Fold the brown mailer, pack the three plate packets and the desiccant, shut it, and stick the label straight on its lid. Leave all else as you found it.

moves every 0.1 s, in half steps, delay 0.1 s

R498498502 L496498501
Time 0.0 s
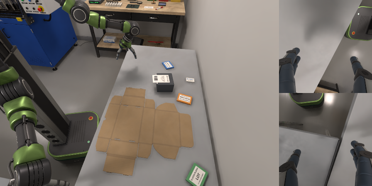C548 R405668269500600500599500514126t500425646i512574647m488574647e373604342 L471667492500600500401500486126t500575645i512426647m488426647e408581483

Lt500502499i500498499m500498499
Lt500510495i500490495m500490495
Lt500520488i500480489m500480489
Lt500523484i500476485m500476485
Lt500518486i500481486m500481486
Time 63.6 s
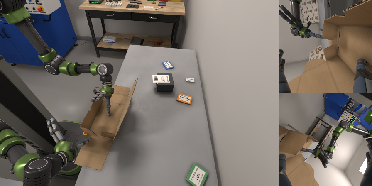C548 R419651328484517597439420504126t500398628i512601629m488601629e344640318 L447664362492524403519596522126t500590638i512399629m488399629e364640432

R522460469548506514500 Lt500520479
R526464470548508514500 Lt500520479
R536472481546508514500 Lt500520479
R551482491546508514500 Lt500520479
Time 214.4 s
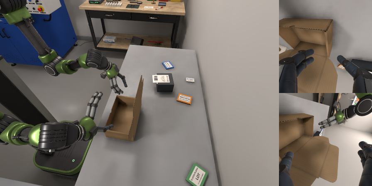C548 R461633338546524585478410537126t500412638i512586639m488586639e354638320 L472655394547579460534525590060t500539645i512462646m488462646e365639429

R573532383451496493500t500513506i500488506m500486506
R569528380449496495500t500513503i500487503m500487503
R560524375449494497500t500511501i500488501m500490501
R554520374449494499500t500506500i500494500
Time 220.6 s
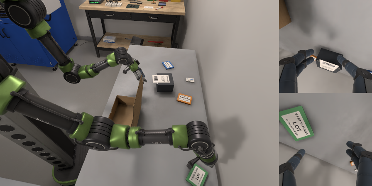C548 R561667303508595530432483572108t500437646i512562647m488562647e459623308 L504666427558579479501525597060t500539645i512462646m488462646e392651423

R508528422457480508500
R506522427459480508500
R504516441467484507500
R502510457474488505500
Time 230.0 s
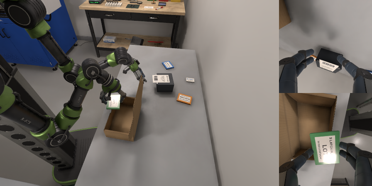C548 R464653366496600503400496500064t500461645i512542646m488542646e399652323 L504666428558579479501525597060t500539645i512462646m488462646e392650423

R546556393495530493500
R540568420495522495500
R531582445495514495500
R521594473497508496500
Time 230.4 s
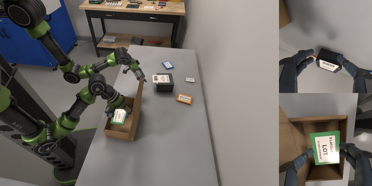C548 R471663350498600501401498516064t500461645i512542646m488542646e392653316 L504666428558579479501525597060t500539645i512462646m488462646e392650423

R511600488
R503590496
R500574498
R498550500
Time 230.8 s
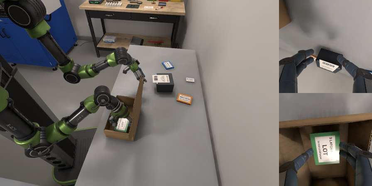C548 R473678348499600500402499518064t500461645i512542646m488542646e386653312 L504666428558579479501525597060t500539645i512462646m488462646e392650423

R498532500
hold
hold
hold
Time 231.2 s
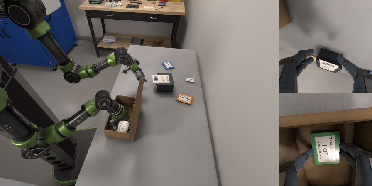C548 R473684348500600500402500518064t500461645i512542646m488542646e384652311 L504666428558579479501525597060t500539645i512462646m488462646e392650423

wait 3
R500500498
hold
hold
Rt500513498i500487499m500488499
Rt500504500i500496500m500496500
Rt500499500i500501500m500501500
Rt500498500i500502500m500502500
Rt500497500i500503500m500503500
R498502500t500496500i500504500m500504500
Rt500493500i500506500m500506500
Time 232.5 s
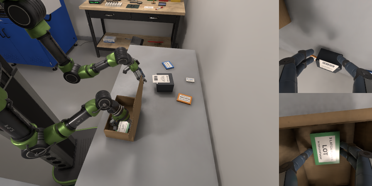C548 R473684348500600500402500518070t500457645i512545646m488545646e384652311 L504666428558579479501525597060t500539645i512462646m488462646e392650423

Rt500495500i500506500m500506500
Ri500506500m500506500
hold
R498496498
R498476498i500503501
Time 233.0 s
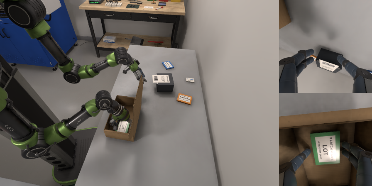C548 R474684348500600500402500518081t500452645i512550646m488550646e384652311 L504666428558579479501525597060t500539645i512462646m488462646e392650423

R498448500i500501501m500501501
R494410501i500496500m500497500
R490384503i500495500m500496500
R486382502m500496500
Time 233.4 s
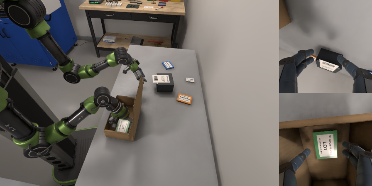C548 R473675347500600500402500518081t500452645i512550647m488550647e385653312 L504666428558579479501525597060t500539645i512462646m488462646e392650423

R484398502
R486434502
R492464501
hold
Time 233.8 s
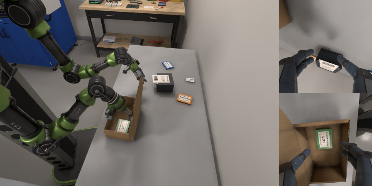C548 R471660348500600500402500518078t500452645i512548647m488548647e391653315 L504666428558579479501525597060t500539645i512462646m488462646e392650423

hold
hold
hold
R495498505 L499502506502504502500t500508500i500491500m500491500
R489496510 L502508514504510503500t500517500i500483500m500483500
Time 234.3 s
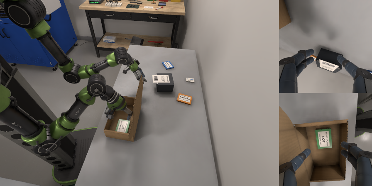C548 R471660348500600500402500518078t500452645i512548647m488548647e392653316 L504666428558579479501525597060t500539645i512462646m488462646e392650423

R486494514 L506516531509518509500t500522500i500478500m500478500
R486494514 L513524549512526513500
R489496512 L517530568515532518500
L523532584517536520500
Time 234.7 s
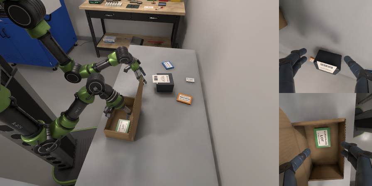C548 R470659350500600500402500518078t500452645i512548647m488548647e392653316 L505668431553582477508522597102t500560646i512441647m488441647e394650424

L527530599519538520500
L533526611521538519500i500499500m500499500
L536518620521536519500
L541512626521536519500
